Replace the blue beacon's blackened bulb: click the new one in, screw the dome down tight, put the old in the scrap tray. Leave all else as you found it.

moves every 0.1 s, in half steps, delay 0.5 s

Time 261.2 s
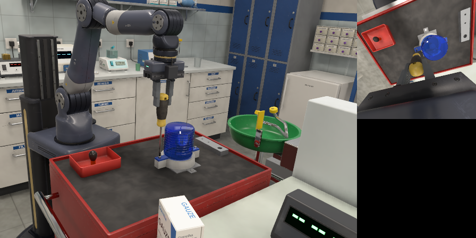C519 R490560470500600500578500562031e425501524

R503504497498616501500
R501504497498616501500
R502504495498616501500
R501504496498618501500
R500504494498616501500
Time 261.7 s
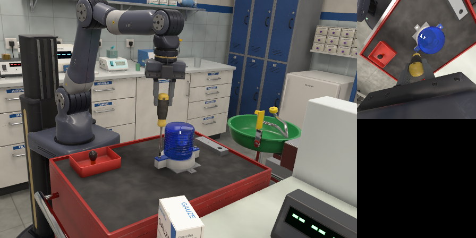C519 R491560471500600500599500511031e426501524

R498504494498616501500
R498504494498616501500
R496504495498616501500
R496504495499616503500
R494504496499618503500
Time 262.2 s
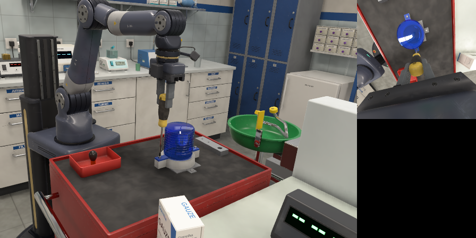C519 R492560470500600500556500417031e427501523

R494504496498616501500
R492504496498616501500
R493504498499616503500
R494504500499616503500
R492504501498616501500
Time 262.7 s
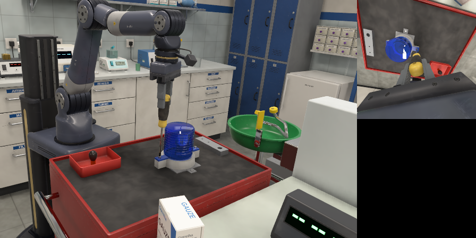C519 R492560469500600500464500407031e427502522

R492504503498616501500
R494504502499616503500
R495502504499608503500
R497496503498568501500
R498488501500518500500
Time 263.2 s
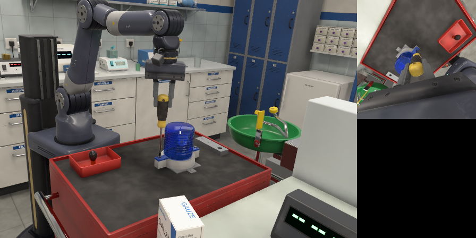C519 R491560468500600500400500499031e426502522

R499486498500458500500
R499494498500410500500
R501498497502388499500
R503498497502388499500
R503498497502388499500
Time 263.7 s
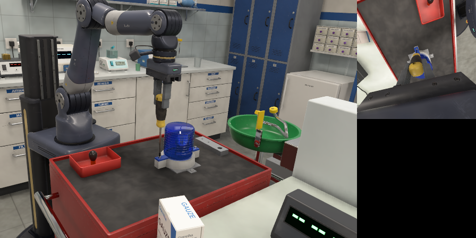C519 R490560469500600500439500579031e425501523

R503498501500386500500
R503498501500386500500
R503498501502386499500
R503500501502386499500
R501498504502386499500
